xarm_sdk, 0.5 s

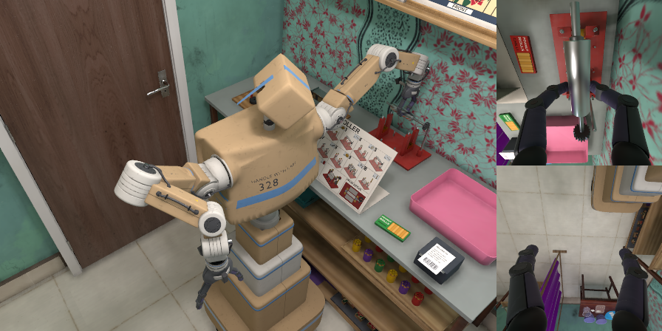R 274 -383 229, 0 0 -100, 0 100 0, 126, tips 0 -74 146, 0 74 147. L 36 778 210, -1 0 -100, 2 100 0, 26, tips 0 22 145, 0 -21 146. Base. Camera 836 -680 1345, -58 42 -69, 60 80 -2
right.set_servo_cartesian([274.1, -382.6, 228.7, 180.0, -0.1, 180.0])
right.set_gripper_position(850)
right.move_thumb(0.0, -74.4, 146.1)
right.move_index(0.0, 73.6, 146.7)
left.set_servo_cartesian([35.7, 777.8, 210.3, -179.9, -0.5, 179.0])
left.set_gripper_position(178)
left.move_thumb(0.0, 21.9, 145.0)
left.move_index(0.0, -21.1, 145.7)
base.move(0.0, 0.0, 0.0)

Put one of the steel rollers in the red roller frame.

right.set_servo_cartesian([273.6, -382.6, 228.9, 180.0, -0.1, 180.0])
left.set_servo_cartesian([37.3, 779.1, 163.4, -180.2, -0.3, 179.0])
left.set_gripper_position(78)
left.move_thumb(0.0, -12.1, 126.5)
left.move_index(0.0, 25.1, 115.8)
base.move(0.3, 0.0, 0.0)
